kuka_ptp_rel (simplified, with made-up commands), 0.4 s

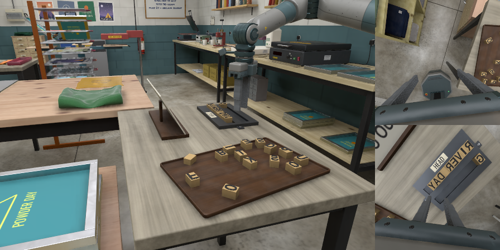R joints 53 114 -71 109 -81 71 -105, 278 -705 71, 0 -1 -100, -98 -18 1, 41. L joints 101 3 -82 85 -80 99 -97, 565 -98 219, 0 0 -100, 0 -100 0, 128. Torso joints 682. Base. Camera 1047 -86 361, -59 -72 -35, -77 64 -1

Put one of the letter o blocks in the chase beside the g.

R: PTP_REL {A1 -1.90, A2 -9.90, A3 9.99, A4 11.63, A5 -5.71, A6 7.38, A7 0.89}
